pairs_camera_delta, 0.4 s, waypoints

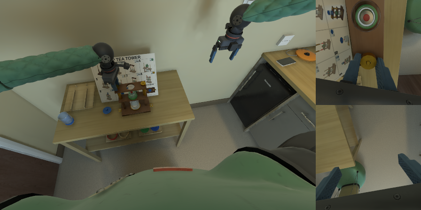R 348 -254 725, 0 55 84, 98 -16 11, 110. L -231 -104 735, 0 55 84, -10 83 -55, 29. Base. Camera 807, 0 -55 -84

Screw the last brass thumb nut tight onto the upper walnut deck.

R: position x=+0 y=+0 z=+0 | L: position x=+0 y=+0 z=+0 rotation rx=-0.1 ry=+27.5 rz=+42.0 grip=-29 | base forward=+0 left=+0 turn_left=+0.0
